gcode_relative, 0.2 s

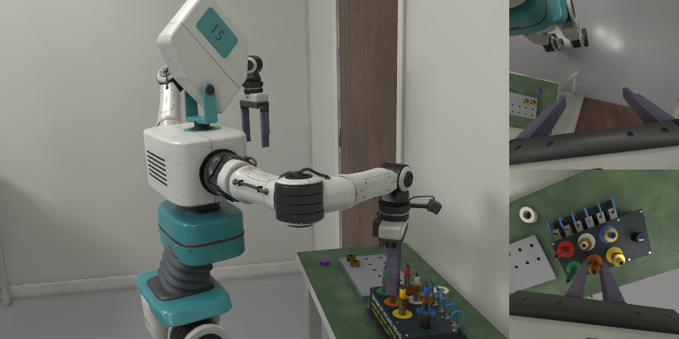R 326 -473 108, 0 0 -100, -76 -65 0, 26. L 360 255 343, 0 0 -100, 0 100 0, 128. Base. Camera -417 -1294 652, 43 87 -23, 89 -45 -5

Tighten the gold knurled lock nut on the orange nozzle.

T1 G91 G1 X-0.1 Y0.3 Z0.0 A0.0 B0.0 C-0.2 S36.9
